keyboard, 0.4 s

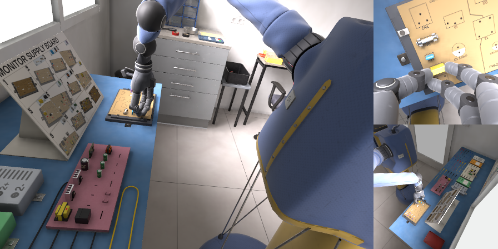R -102 485 818, 0 100 8, 36 -8 93, 4, tips 0 -16 175, 15 24 179, -15 -3 172. Camera 531, 9 53 84, 99 -17 0

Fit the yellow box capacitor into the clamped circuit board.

> r6 x4
